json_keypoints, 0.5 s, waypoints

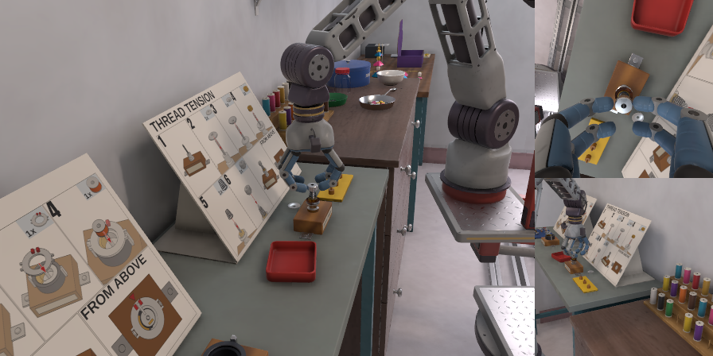R 749 308 74, 0 0 -100, 98 18 0, 23, tips 19 -20 131, 18 19 131, -18 19 130, -18 -19 131. Base. Camera 729 1150 484, 12 -90 -41, -99 -10 -7
{"arm": {"points": [749.1, 307.8, 193.9, 727.5, 303.9, 74.0, 769.6, 311.4, 73.8], "thumb": [18.7, -19.5, 130.7], "index": [18.4, 19.3, 130.9], "middle": [-18.4, 18.6, 130.3], "ring": [-18.4, -18.8, 130.7]}, "base": [0.0, 0.0, 0.000]}

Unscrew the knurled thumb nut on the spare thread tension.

{"arm": {"points": [731.4, 316.0, 193.7, 719.1, 333.4, 73.6, 742.7, 297.4, 73.7], "thumb": [18.7, -19.9, 130.6], "index": [18.4, 19.1, 131.0], "middle": [-18.4, 18.2, 130.3], "ring": [-18.4, -18.4, 130.0]}, "base": [-0.1, -0.1, 0.000]}
